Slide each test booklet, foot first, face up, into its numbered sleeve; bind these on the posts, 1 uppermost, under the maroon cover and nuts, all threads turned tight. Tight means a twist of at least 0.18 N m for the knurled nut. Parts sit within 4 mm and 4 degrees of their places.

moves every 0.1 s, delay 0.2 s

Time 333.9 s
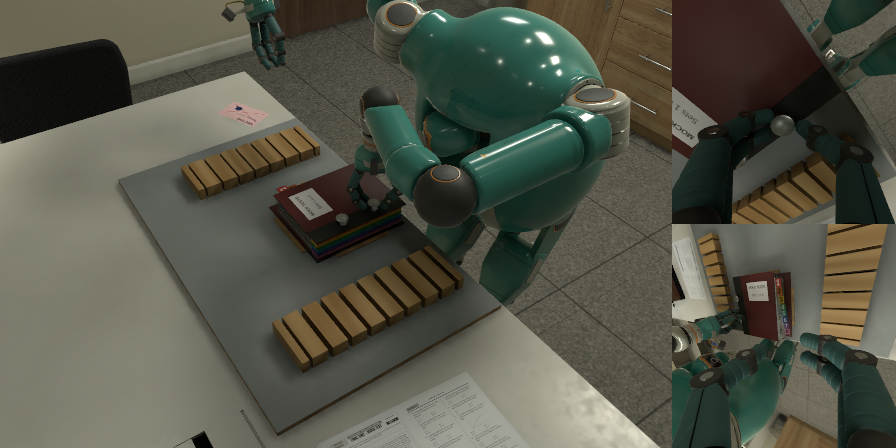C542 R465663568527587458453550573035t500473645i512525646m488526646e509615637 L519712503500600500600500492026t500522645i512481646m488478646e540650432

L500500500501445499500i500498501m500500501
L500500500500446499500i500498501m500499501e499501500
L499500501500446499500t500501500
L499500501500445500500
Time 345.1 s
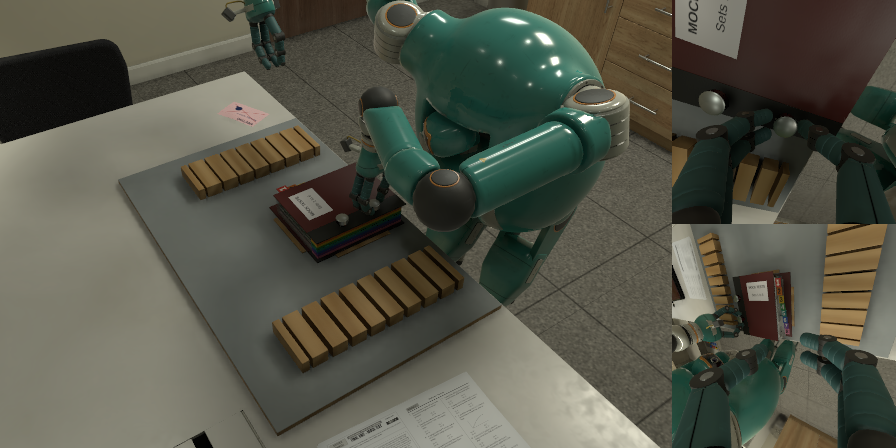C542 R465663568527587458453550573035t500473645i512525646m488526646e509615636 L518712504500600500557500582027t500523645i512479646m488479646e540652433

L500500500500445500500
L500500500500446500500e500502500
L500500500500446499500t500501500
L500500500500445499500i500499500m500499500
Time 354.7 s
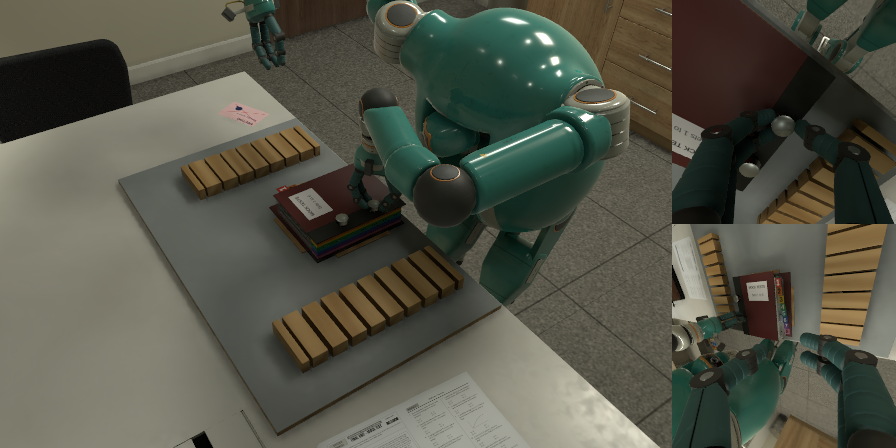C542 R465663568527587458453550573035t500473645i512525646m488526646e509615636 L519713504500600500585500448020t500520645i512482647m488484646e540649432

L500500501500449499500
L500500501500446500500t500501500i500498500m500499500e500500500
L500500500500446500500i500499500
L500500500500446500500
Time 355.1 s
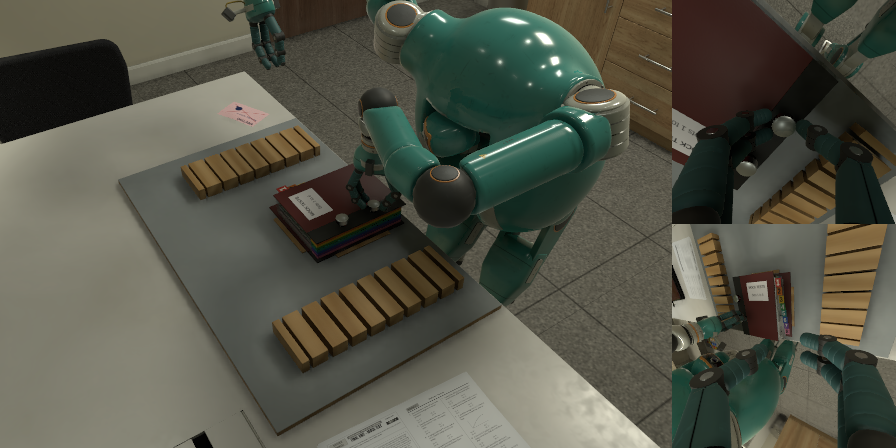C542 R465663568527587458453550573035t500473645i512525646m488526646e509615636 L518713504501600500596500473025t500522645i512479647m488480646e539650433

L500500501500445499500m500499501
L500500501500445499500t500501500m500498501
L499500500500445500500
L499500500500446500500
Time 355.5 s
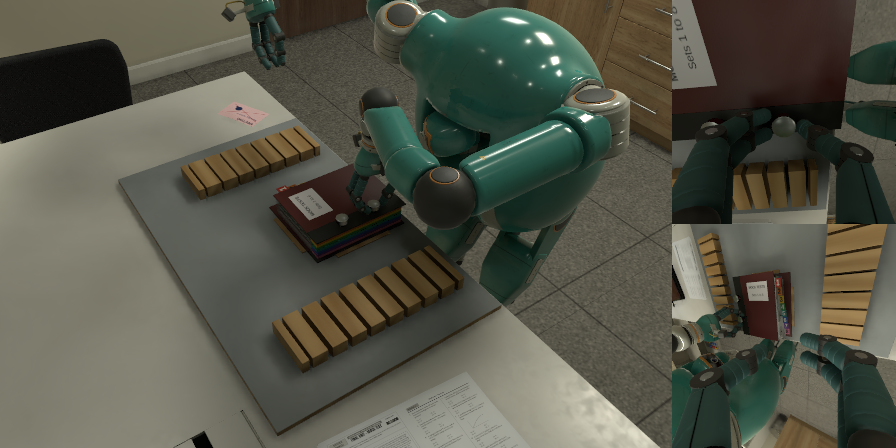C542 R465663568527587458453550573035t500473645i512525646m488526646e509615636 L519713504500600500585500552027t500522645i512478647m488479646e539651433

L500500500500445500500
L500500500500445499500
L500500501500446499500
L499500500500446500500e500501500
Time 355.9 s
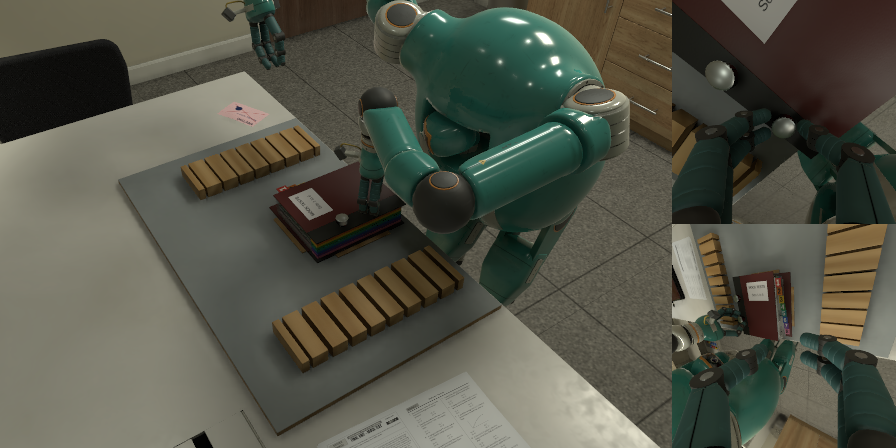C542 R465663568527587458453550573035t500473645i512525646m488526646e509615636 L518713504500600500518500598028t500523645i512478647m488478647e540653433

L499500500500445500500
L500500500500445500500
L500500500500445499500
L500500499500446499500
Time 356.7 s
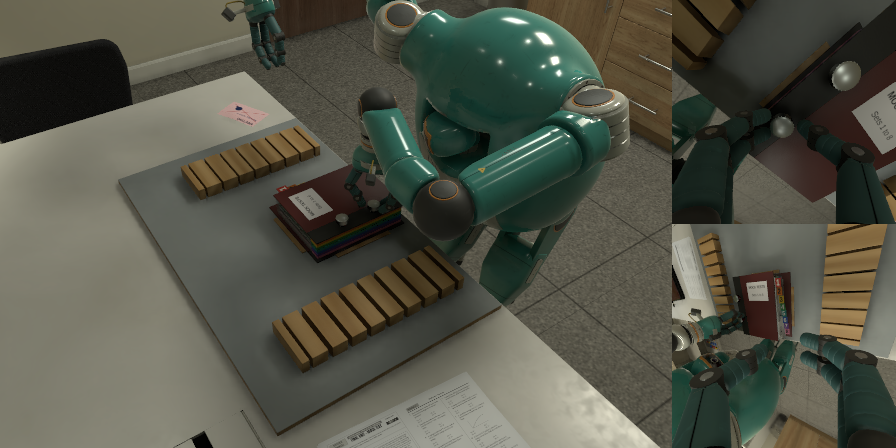C542 R465663568527587458453550573035t500473645i512525646m488526646e509615636 L518713504500600500400500510028t500523645i512478647m488478647e540657433

L500500499500446500500t500495500i500505500m500505500
L500500500500449500500t500499500i500501500m500501500
L500500500500468500500t500489496i500509497m500508497
L500500500500489500500t500480490i500516493m500515493
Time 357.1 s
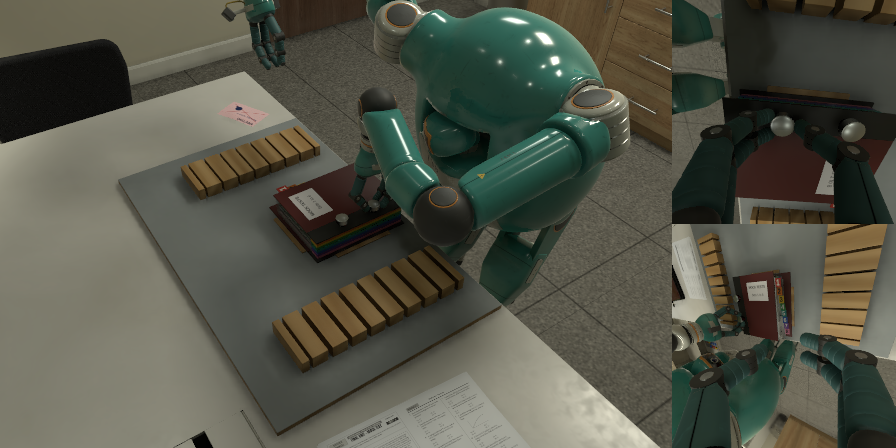C542 R465663568527587458453550573035t500473645i512525646m488526646e509615636 L518713504500600500426500433020t500519646i512482647m488483647e541660433

Lm500514494
Lt500480491i500517493m500514494
Lm500514495
hold
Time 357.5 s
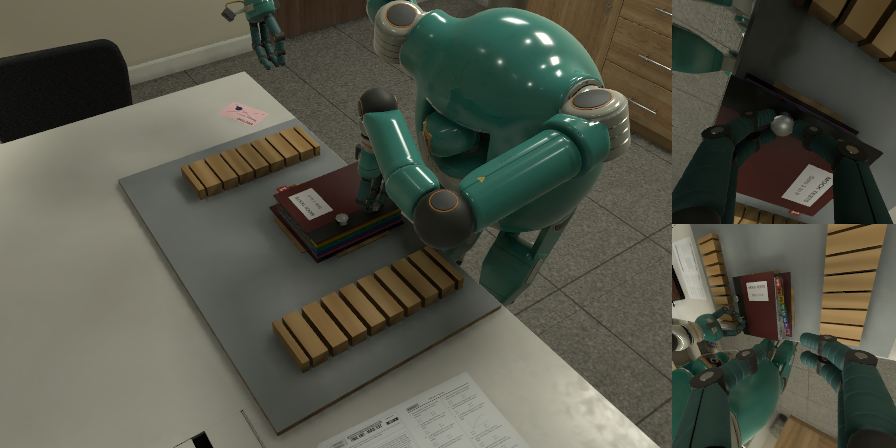C542 R465663568527587458453550573035t500473645i512525646m488526646e509615636 L518713503500600500448500415016t500517645i512483646m488485646e541662433

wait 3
L501499501500523500500
L501499501500546500500
L501499501500554500500t500479490i500518493m500515494
L501499501500555501500t500476488i500520491m500517493
L501499501500555501500t500473486i500522490m500519492
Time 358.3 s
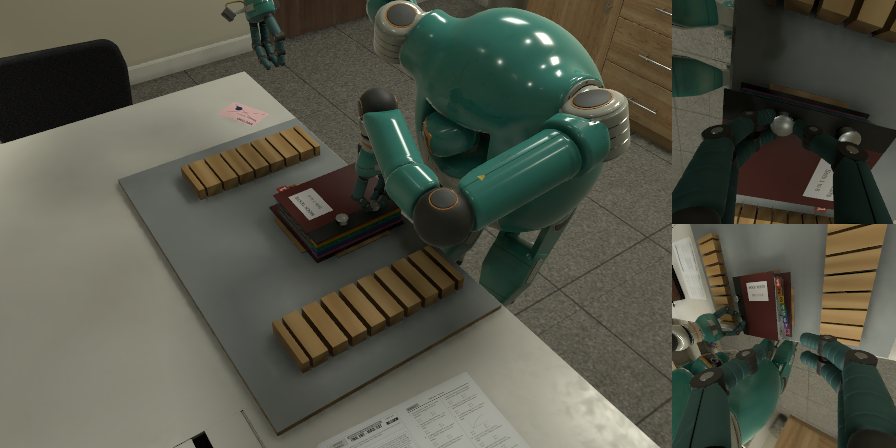C542 R465663568527587458453550573035t500473645i512525646m488526646e509615636 L518713504500600500422500437016t500517645i512483646m488485646e541660433

L501499501500555501500i500523490
L501499500500554500500t500472485
L502499500500554500500t500475487i500521491m500517493
L502499500500555501500t500479490i500517493m500514495
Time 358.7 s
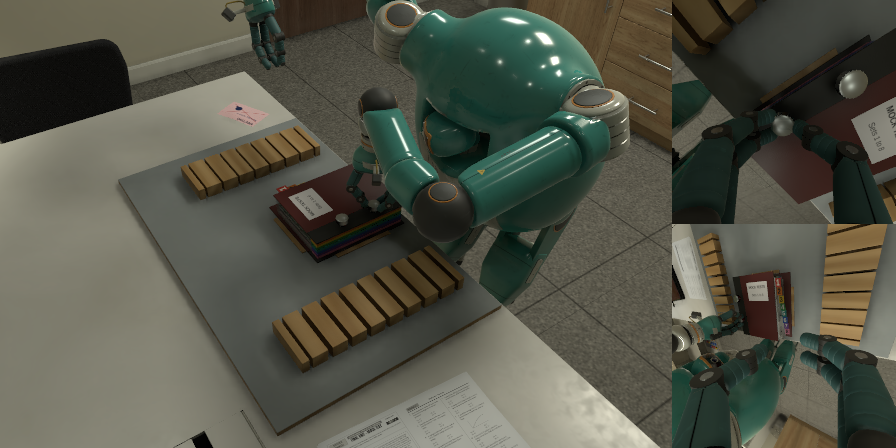C542 R465663568527587458453550573035t500473645i512525646m488526646e509615636 L518713504500600500401500515015t500517645i512484646m488486646e540658433

L501499500500555501500t500476488i500520492m500516493
L501499499500555501500t500473486i500522490m500518492
L501499499500555501500t500474487i500521491
L501499499500554501500t500480491i500516494m500513495
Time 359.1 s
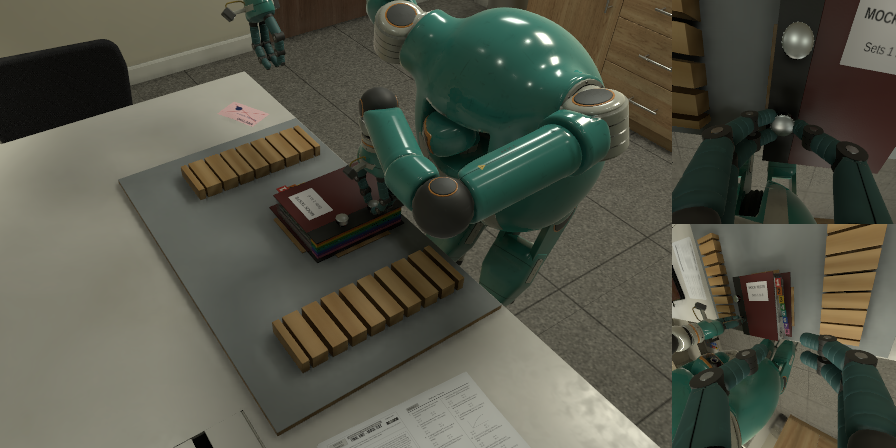C542 R465663568527587458453550573035t500473645i512525646m488526646e509615636 L519713504500600500444500583015t500517645i512484646m488486646e540655433

L501499499500555501500t500477489i500519492m500515494
L501499499500555500500t500478490i500518493m500514495
L500499499500555500500t500480491i500517493m500513495
L500499499500555501500
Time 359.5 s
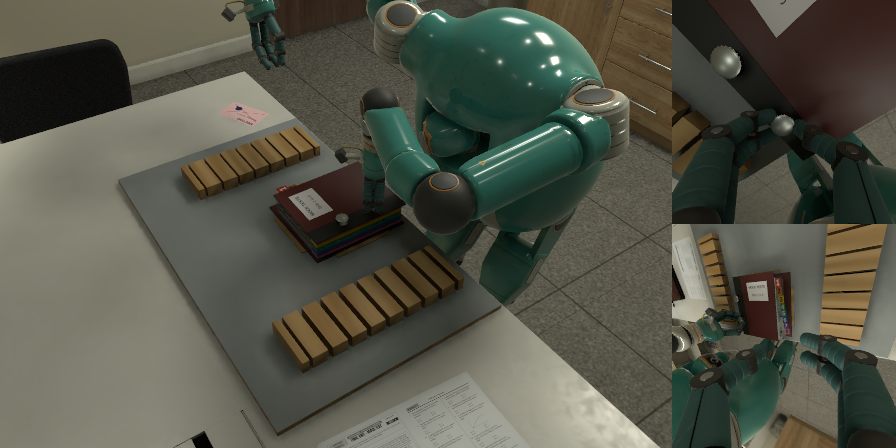C542 R465663568527587458453550573035t500473645i512525646m488526646e509615636 L519713504500600500524500597015t500517645i512483646m488486646e540653433

L500499498500555501500
L500499499500554500500
L499499499500554500500t500485494i500513496m500510497
L499499499500555501500t500495498i500504499m500503499
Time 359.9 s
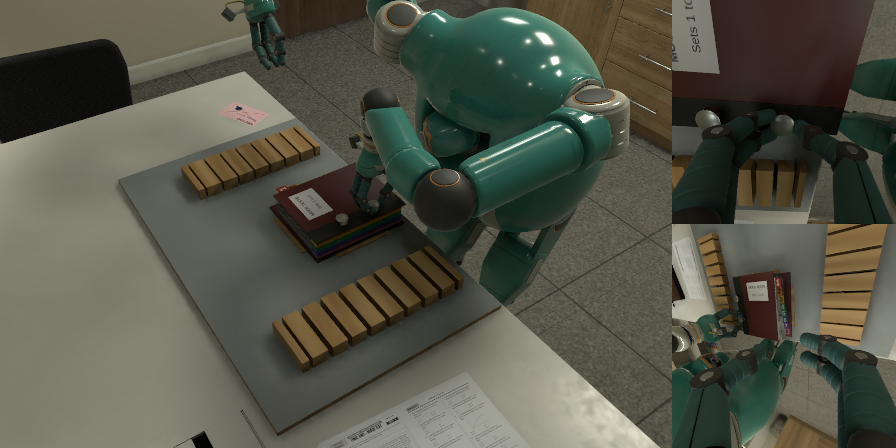C542 R465663568527587458453550573035t500473645i512525646m488526646e509615636 L519713504500600500588500547016t500517645i512483646m488485646e540651432

L499499499500555501500t500501500i500499500m500499500
L499500499500555500500t500502500i500498500m500498500
L499500500500547500500t500503500i500497500m500497500
L500500501500509500500t500503500i500497500m500496500
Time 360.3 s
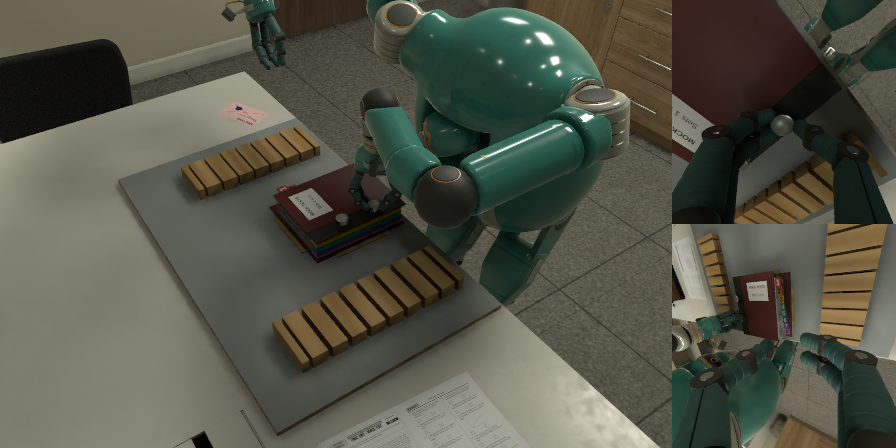C542 R465663568527587458453550573035t500473645i512525646m488526646e509615636 L519713503500600500594500467018t500518645i512482647m488484646e540650432

L501500501500468500500
L501500500500449499500i500498499m500496500e500500500
L501500500500445499500t500501500
L501500501500445500500t500501500
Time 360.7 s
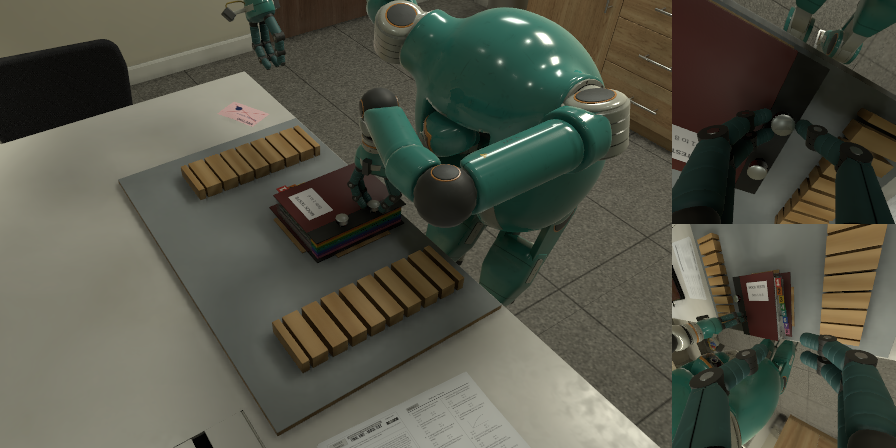C542 R465663568527587458453550573035t500473645i512525646m488526646e509615636 L519713503500600500588500453025t500522645i512478647m488481646e540649432

L501500501500446500500t500501500
L500500501500446500500
L499500501500445499500
L499500501501445499500
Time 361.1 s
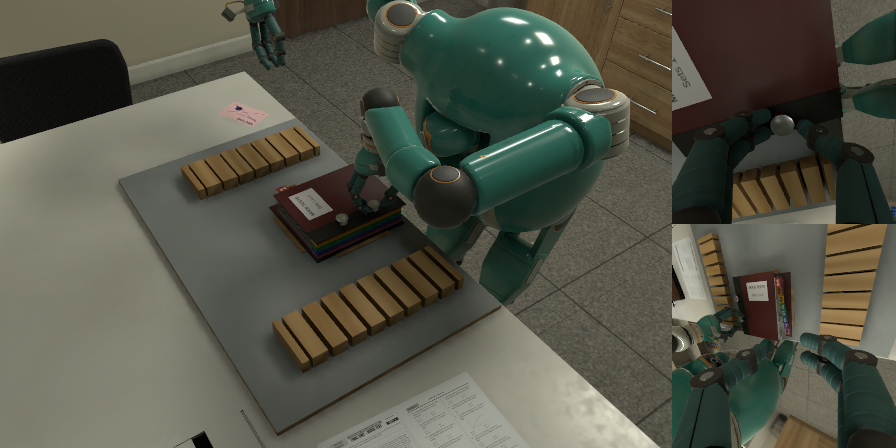C542 R465663568527587458453550573035t500473645i512525646m488526646e509615636 L519713504500600500594500533028t500523645i512478646m488478646e540650432

L500500500500445500500
L500500500500445500500
L500500501500446500500
L499500500500446499500e499501501
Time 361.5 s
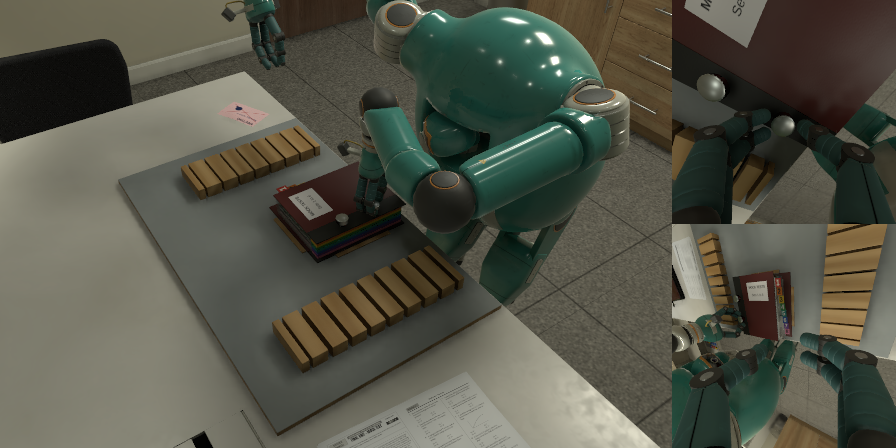C542 R465663568527587458453550573035t500473645i512525646m488526646e509615636 L519713504500600500538500592028t500523645i512477646m488478646e540653433

L499500500500445499500
L499500500500445500500
L500500500500446500500
L500500500500445499500
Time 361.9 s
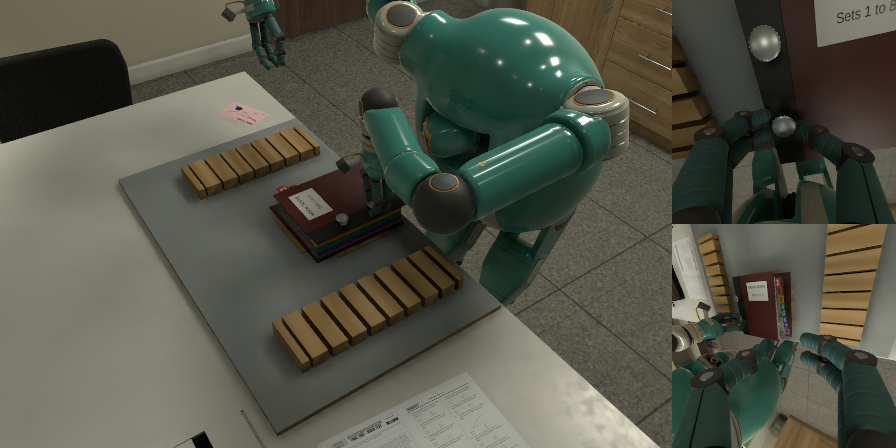C542 R465663568527587458453550573035t500473645i512525646m488526646e509616636 L519713504500600500457500590028t500523645i512477646m488478646e540654433

L499500500500445499500
L499500500500446500500
L500500499500446500500t500496500i500503500m500504500
L501500499500445499500i500510500m500505500
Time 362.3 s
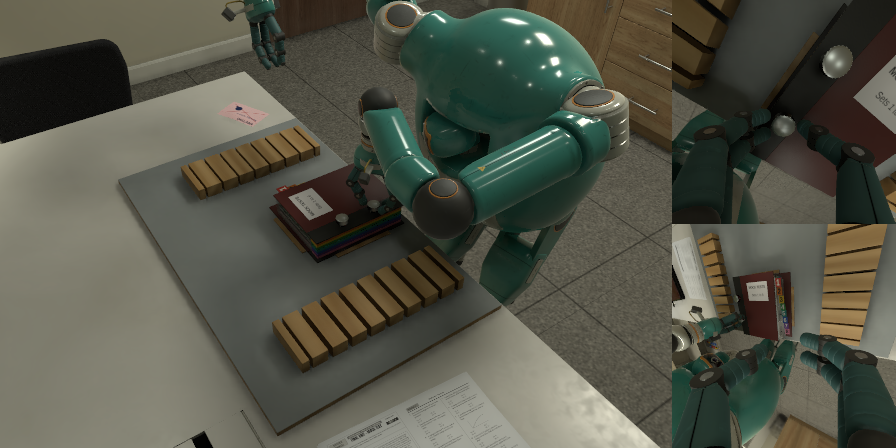C542 R465663568527587458453550573035t500473645i512525646m488526646e509616636 L518713504500600500404500529028t500523645i512477646m488478646e540656433

L501500500500445499500t500495500
L500500500500445500500t500501500i500504500m500505500
L500500500500449500500t500501500i500499500m500505500
L500500500500469500500t500494498i500504499m500504499
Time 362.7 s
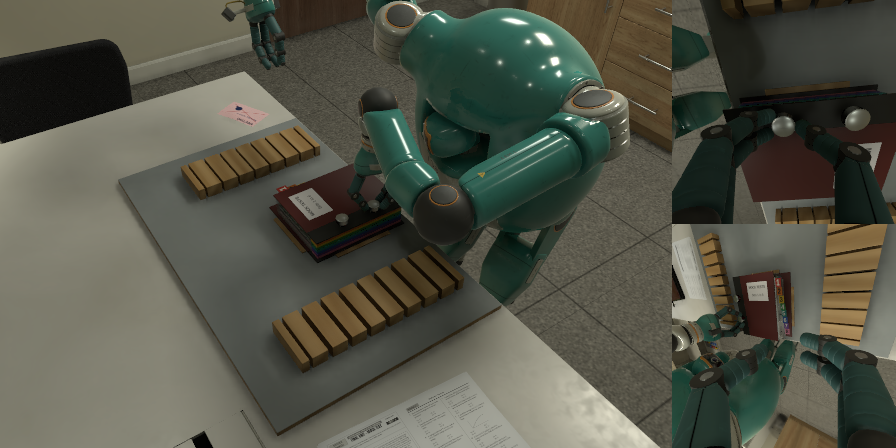C542 R465663568527587458453550573035t500473645i512525646m488526646e509616636 L518713504500600500414500449020t500520646i512484646m488482646e540659433

L500500499500489500500t500482493i500513495m500510496
Lt500477490i500517493m500514494
L500500500t500479491
L500500500500504500500i500517493m500514494
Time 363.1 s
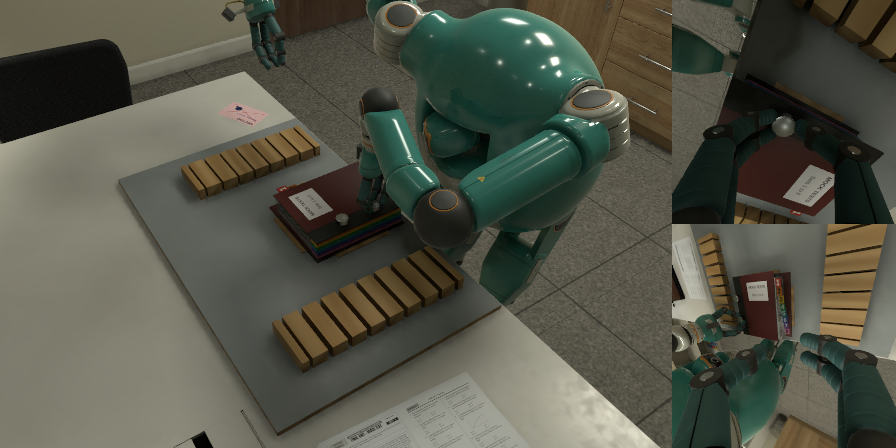C542 R465663568527587458453550573035t500473645i512525646m488526646e509616636 L519713504500600500448500415017t500519645i512485646m488484647e541661433

L500500500500523500500
L500500500500544500500
L500500500500553500500
L500500500500555501500
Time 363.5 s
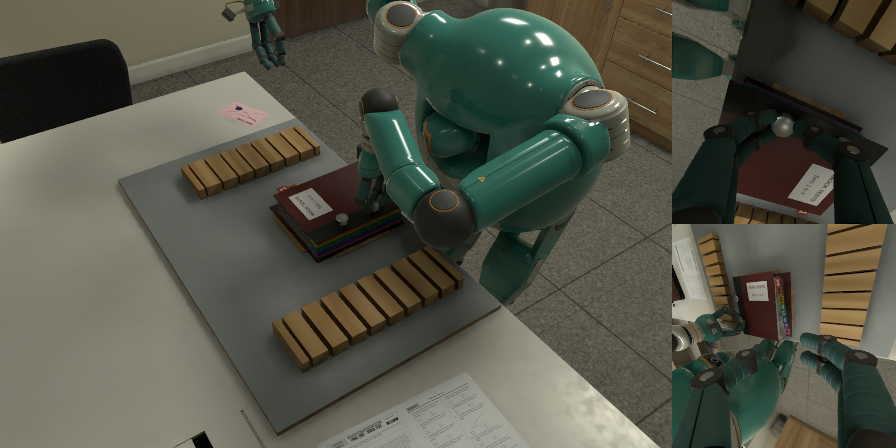C542 R465663568527587458453550573035t500473645i512525646m488526646e509616636 L518713503500600500436500423016t500518645i512485646m488485646e541661433

L500500500500555501500
L500500500500555501500
L500500500500554501500t500479491i500518493m500515494
L500500500499554501500t500480491i500517493m500514494
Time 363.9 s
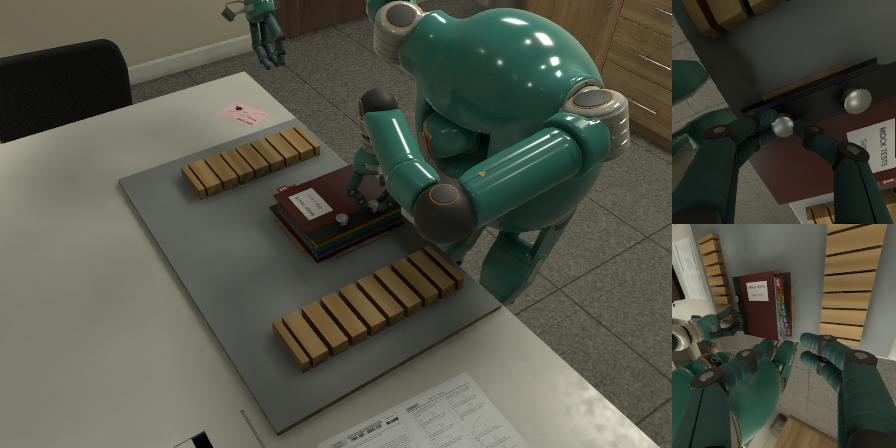C542 R465663568527587458453550573035t500473645i512525646m488526646e509616636 L518713504500600500400500495016t500518645i512485646m488485646e540658433

L500500499499555501500
L499500499500555500500t500477489i500519492m500516493
L499500499500555500500t500475488i500521491m500518492
L499500499500552501500t500472486i500523490m500520491
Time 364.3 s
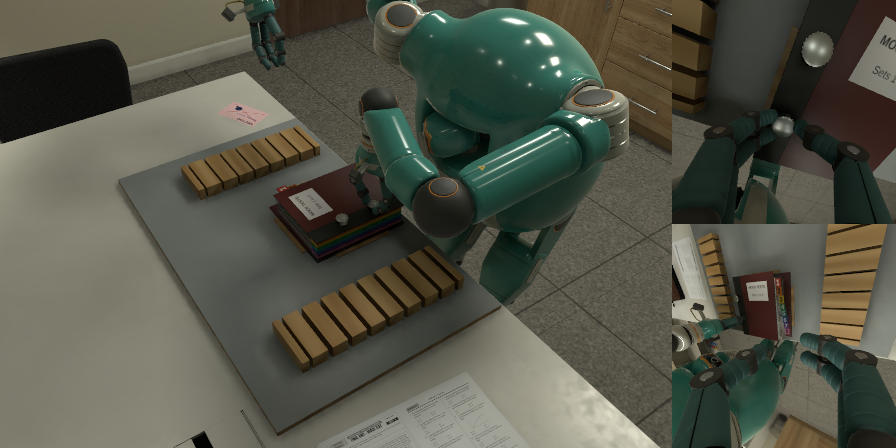C542 R465663568527587458453550573035t500473645i512525646m488526646e509616636 L518713504500600500428500570016t500518645i512485646m488485646e540655433

L499500499500539501500
L499499499500526500500m500519491
L499499499500520500500
L500500500500495500500
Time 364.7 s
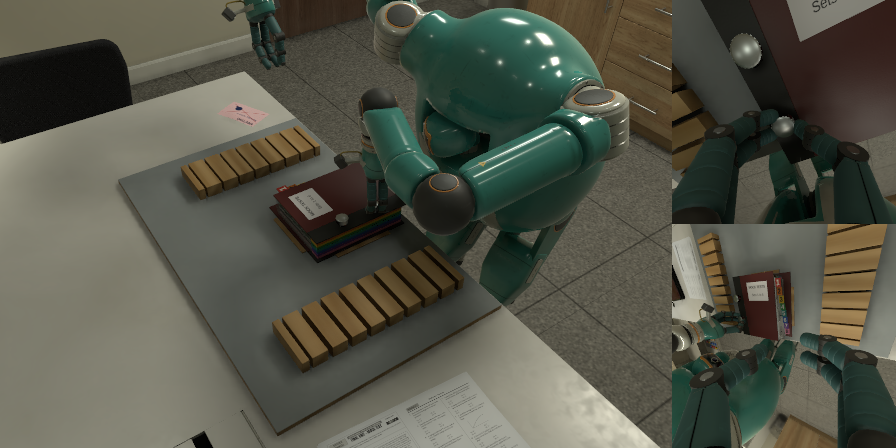C542 R465663568527587458453550573035t500473645i512525646m488526646e509616636 L518713504500600500493500600015t500518645i512486646m488486646e540654433

hold
hold
hold
hold
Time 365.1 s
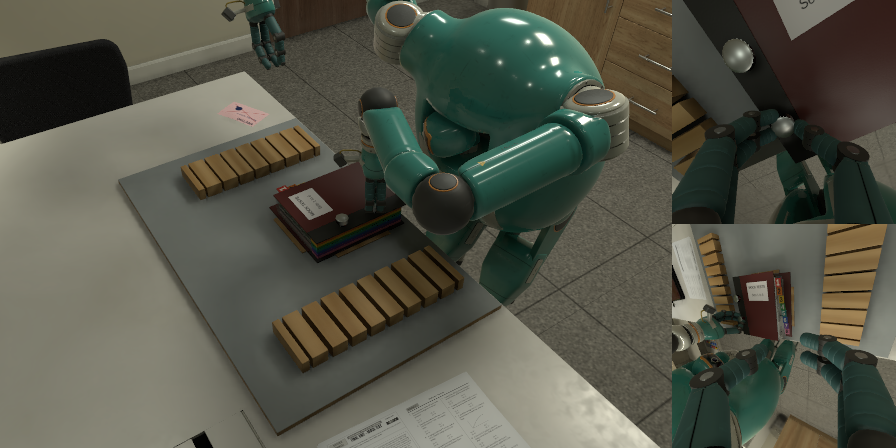C542 R465663568527587458453550573035t500473645i512525646m488526646e509615636 L518713504500600500497500600015t500518645i512486646m488485646e540654433

L500500499500502500500
L500500498500506501500
L499500498500509501500
L499500499500510500500
L499500499500513500500
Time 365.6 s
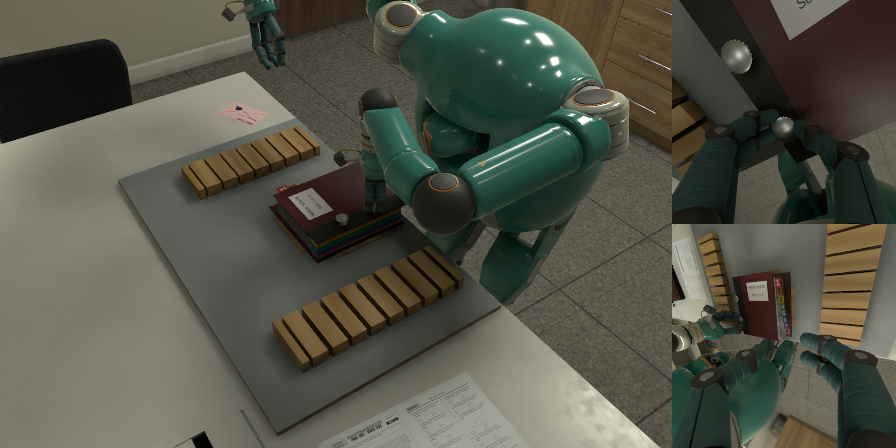C542 R465663568527587458453550573035t500473645i512525646m488526646e509616636 L518713504500600500502500600015t500518645i512486646m488485646e540654433

L499500499500516500500
L499500499500518500500
L499500499500519500500
L499500499500515501500
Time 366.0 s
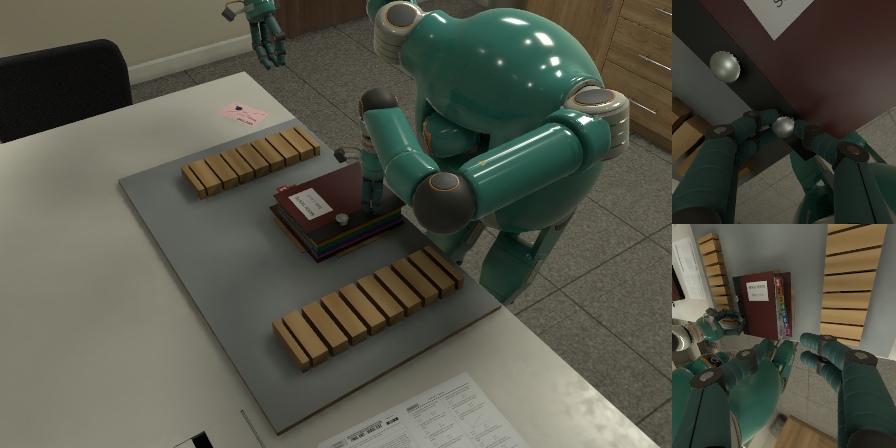C542 R465663568527587458453550573035t500473645i512525646m488526646e509616636 L518713504500600500521500598015t500518645i512486646m488486646e540653433

L499500499500510501500
L499500499499508500500
L499500499499508500500
L499500499500508500500
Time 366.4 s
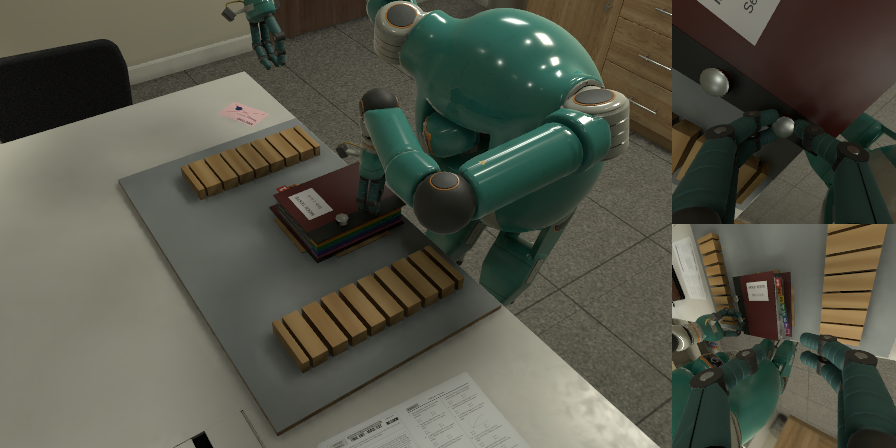C542 R465663568527587458453550573035t500473645i512525646m488526646e509616636 L518713504500600500541500591015t500518645i512486646m488486645e540653432

L499499498500508500500
L499500499500507500500
L499500499500507500500
L499499499500508500500
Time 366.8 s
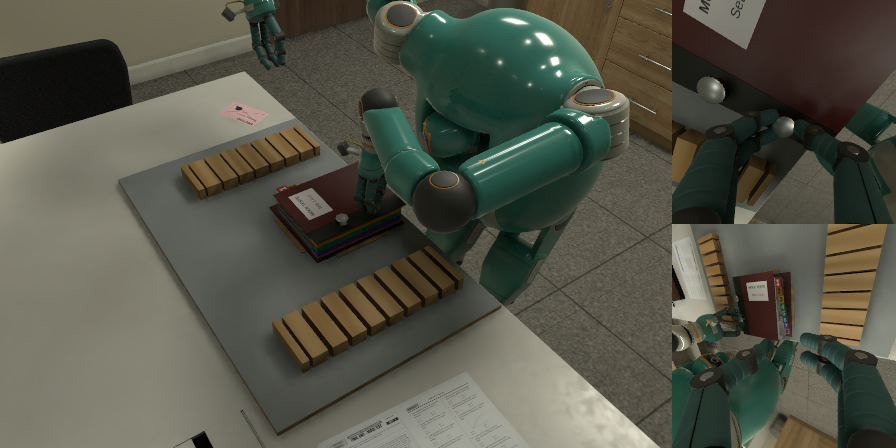C542 R465663568527587458453550573035t500473645i512525646m488526646e509616636 L518713504500600500551500586015t500518645i512486646m488486645e540652433

L499500499500508501500
L499500499500507501500
L499499499500507500500
L499500499499508500500
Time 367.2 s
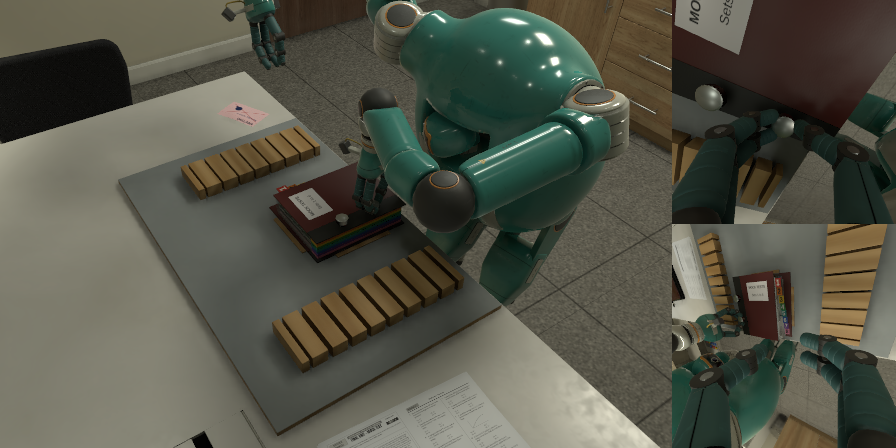C542 R465663568527587458453550573035t500473645i512525646m488526646e509616636 L518713504500600500559500580015t500518645i512486646m488486645e540652432

L499500499499508500500
L499499499500508500500
L499500499500507500500
L499500499500507501500
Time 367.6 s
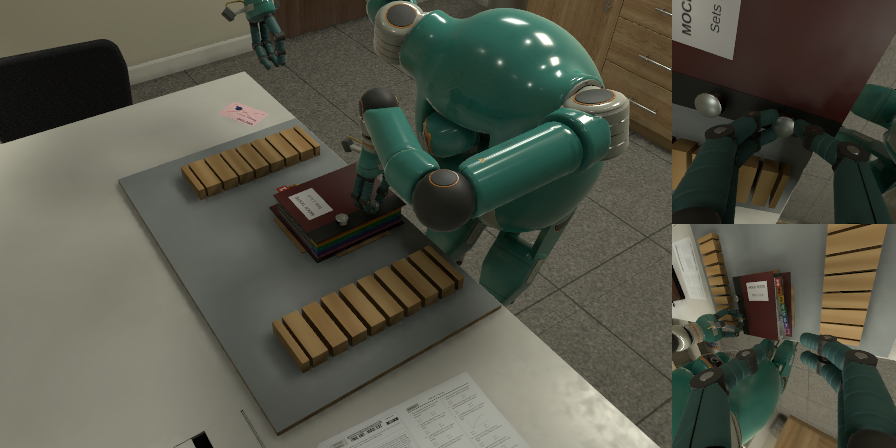C542 R465663568527587458453550573035t500473645i512525646m488526646e509615636 L518713504500600500567500574015t500518645i512486646m488486645e539652433

L499499499500508501500
L499500499500508500500
L500500500500500500500
hold
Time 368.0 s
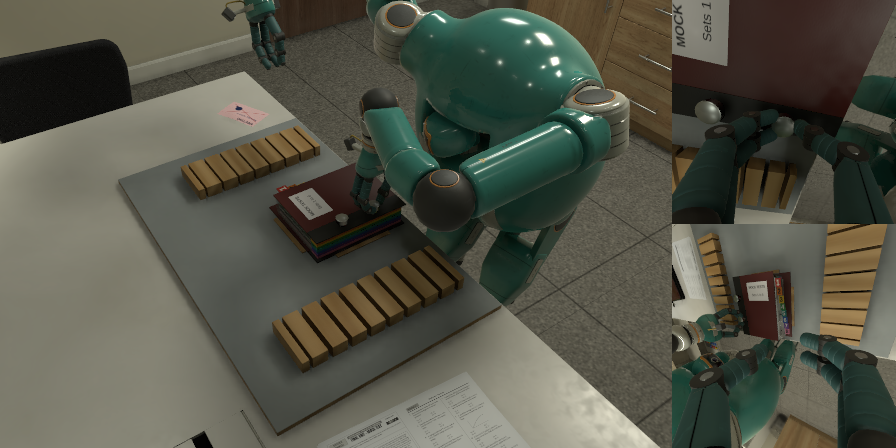C542 R465663568527587458453550573035t500473645i512525646m488526646e509616636 L519713504500600500575500567015t500518645i512486646m488486645e540652432

hold
hold
hold
L499500499500503500500
L499499498500506500500
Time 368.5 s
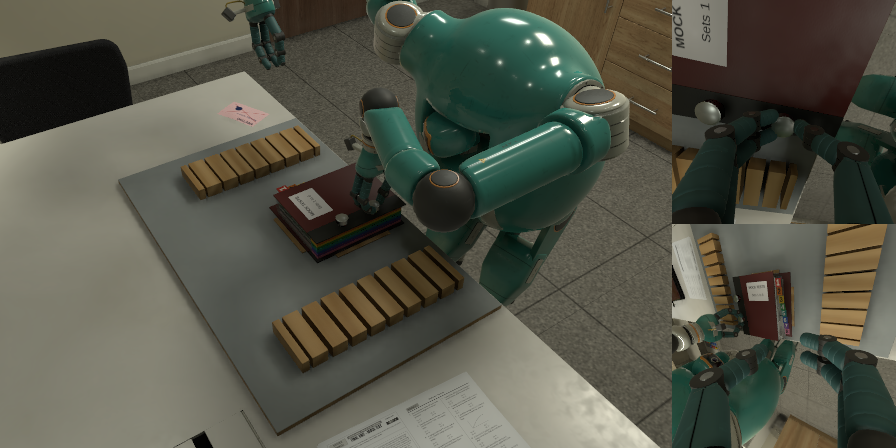C542 R465663568527587458453550573035t500473645i512525646m488526646e509616636 L519713504500600500574500567015t500518645i512486646m488486645e540652433

L499499498500507500500
L499499498499507500500
L499499498499507500500
L499499498500507500500i500523489m500518493
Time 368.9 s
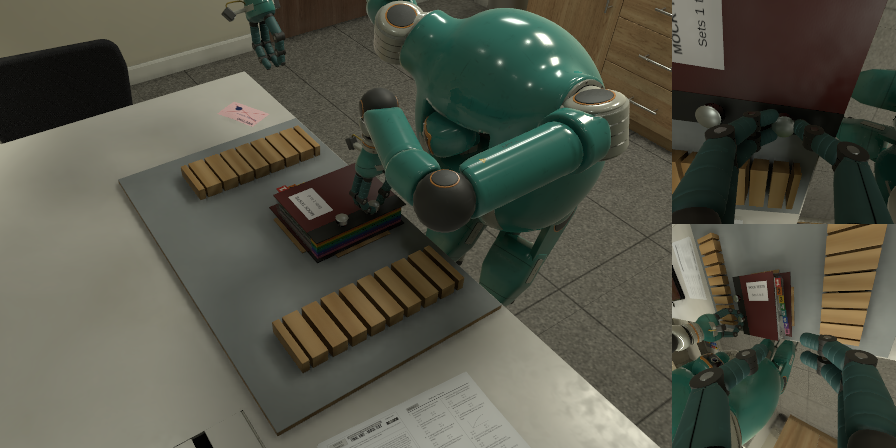C542 R465663568527587458453550573035t500473645i512525646m488526646e509616636 L519713504500600501579500562015t500518645i512486646m488486645e540652432

L499499498500506500500
L499499498500504501500
hold
hold
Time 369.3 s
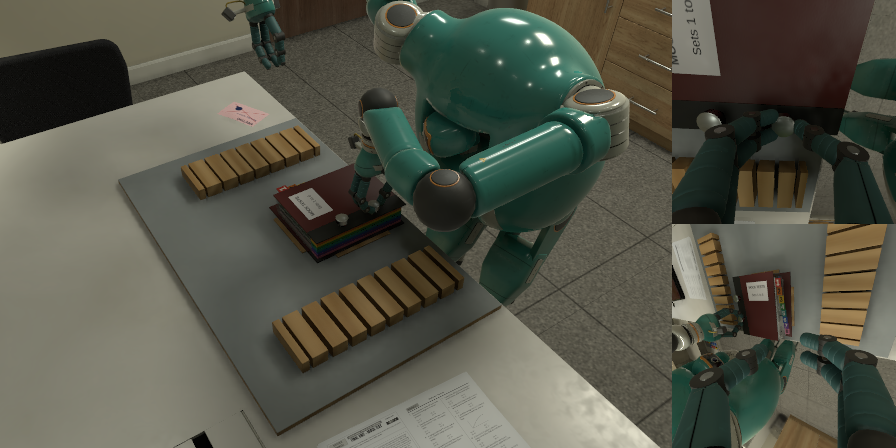C542 R465663568527587458453550573035t500473645i512525646m488526646e509616636 L519713504500600500584499555015t500518645i512486646m488486646e540652432

L499499499500500500500t500485494i500512495m500509496
L500499500500498500500t500501500i500501500m500501500
Lt500501500i500499500m500499500
Lt500502500i500498500m500497500
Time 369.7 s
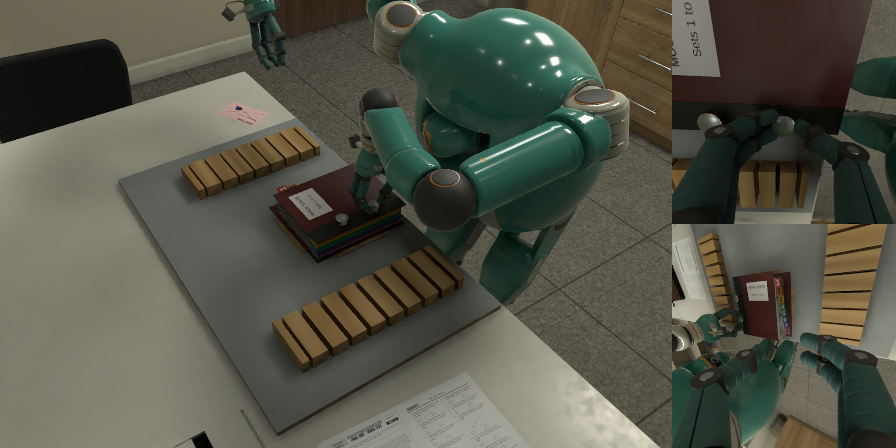C542 R465663568527587458453550573035t500473645i512525646m488526646e509616636 L519713504500600500584500555016t500519645i512486646m488486646e540652432

L500500501t500503500i500497500m500496500
Lt500507500i500490500m500490500
Li500490500m500489500
Lt500503500i500493500m500493500
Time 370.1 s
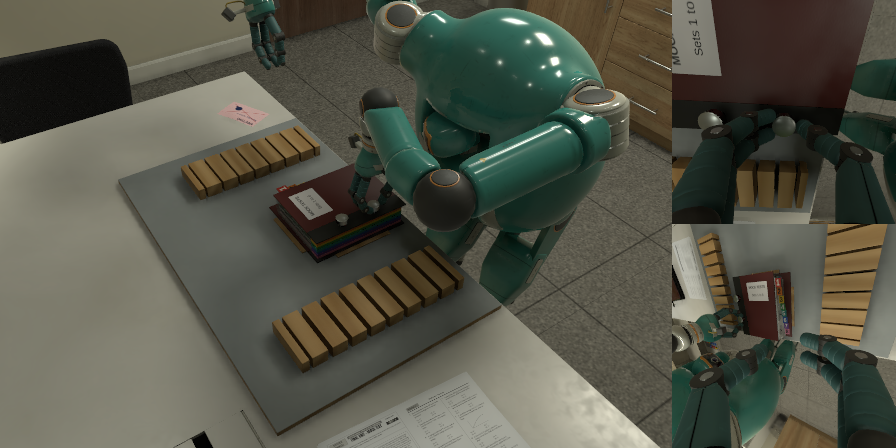C542 R465663568527587458453550573035t500473645i512525646m488526646e509615636 L518713504500600500583500555023t500523645i512482647m488482646e540651432

hold
L500501500
hold
hold
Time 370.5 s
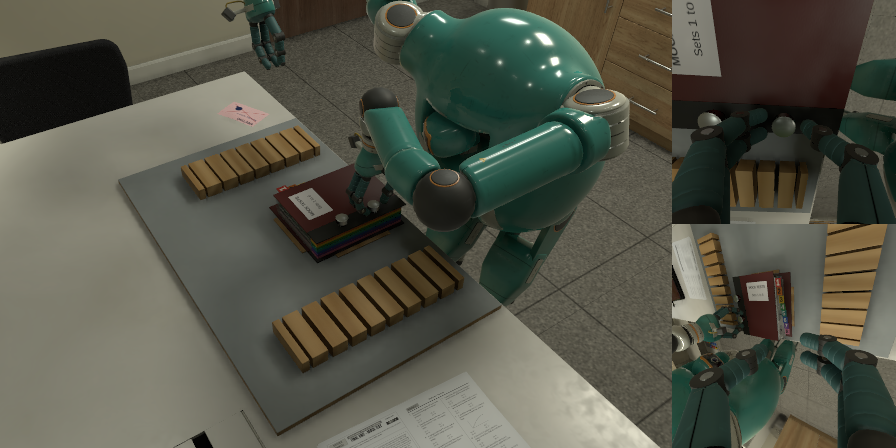C542 R465663568527587458453550573035t500473645i512525646m488526646e509615636 L518713504500600500583500555036t500527645i512474647m488474646e540651432

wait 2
L500498500500501500500
L500494500
L500489499499501500500
L500482498499502500500
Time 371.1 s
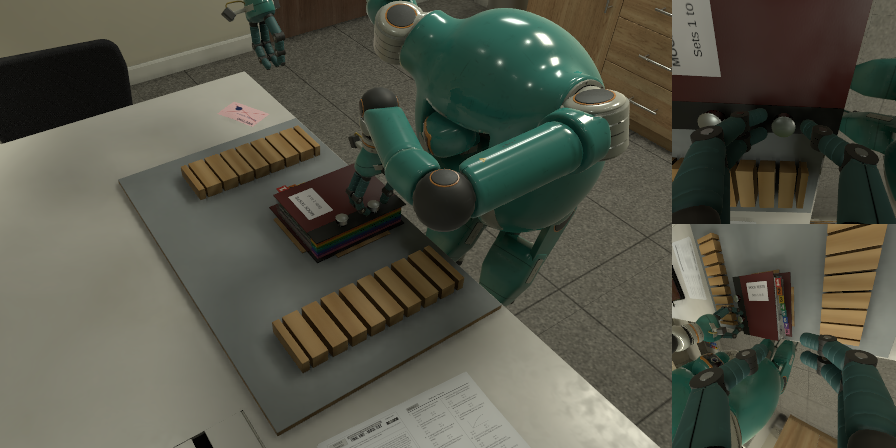C542 R465663568527587458453550573035t500473645i512525646m488526646e509616636 L518712504500600500584500554036t500527645i512474647m488474646e540651432

L500475496t500504500i500496500m500496500
L499471489t500513500i500487500m500488500
L499470481t500516500i500484500m500484500
L499470473
